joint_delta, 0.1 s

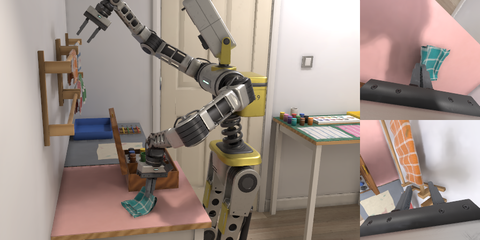R joints 117 30 -65 57 75 -100 -65, 594 -243 627, 61 6 -79, 79 -1 61, 42. L joints 71 40 -108 113 53 -70 10, 371 153 57, 15 5 -99, 94 29 16, 3. Torso joints 486. Base. Camera 572 1535 716, -22 -94 -25, -98 22 2

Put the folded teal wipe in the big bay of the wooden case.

L517510508529503482500497 B500500500
